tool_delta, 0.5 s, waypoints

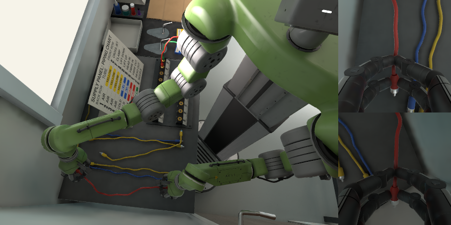R -326 839 94, -8 96 -27, -52 -27 -81, 0, tips 19 -6 147, 18 7 147, -18 10 145, -18 -12 145. L 12 922 42, -37 93 -9, -1 9 100, 0, tips 18 4 146, 18 -6 147, -18 -11 145, -18 11 145. Base. Camera 1776, 3 92 39, 100 -3 0

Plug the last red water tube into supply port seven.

R512501472476522531501t499535474i500453460m500457466r500543467 L531495502502536494501t500465473i500546460m500544467r500457468 B500500500
